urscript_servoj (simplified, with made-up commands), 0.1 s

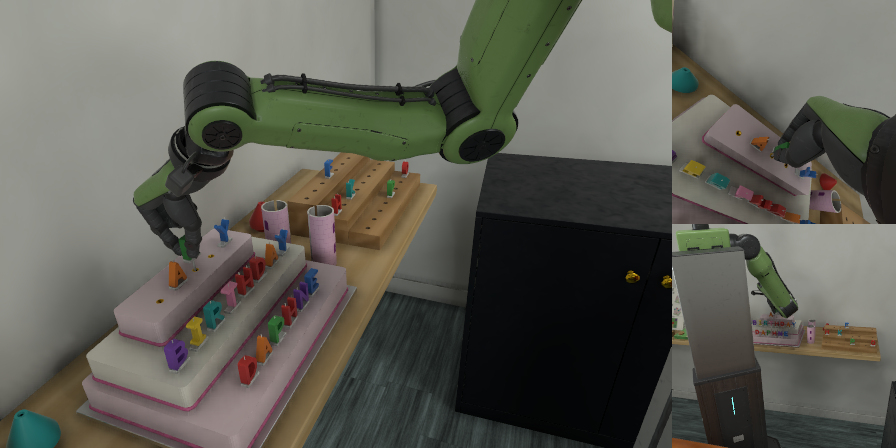R joints -2 30 109 -82 38, 444 -381 160, -9 -15 -98, 83 -55 0, 0, tips 15 35 125, 16 56 126, 6 45 65, -10 42 58. Torso joints 860. Base. Camera 333 184 478, -14 -87 -48, -98 18 -4
servoj([-0.0420, 0.5284, 1.9077, -1.4288, 0.6674])
rq_move(255)
set_thumb([0.015, 0.035, 0.125])
set_index([0.016, 0.056, 0.126])
set_middle([0.006, 0.045, 0.065])
set_ring([-0.010, 0.042, 0.058])
set_torso([0.860])
set_base([0.000, 0.000, 0.0000])

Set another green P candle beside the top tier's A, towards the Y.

servoj([-0.0458, 0.5192, 1.8788, -1.3956, 0.6550])
set_thumb([0.017, 0.043, 0.123])
set_index([0.017, 0.047, 0.124])
set_ring([-0.010, 0.041, 0.058])
set_base([0.000, 0.000, -0.0001])
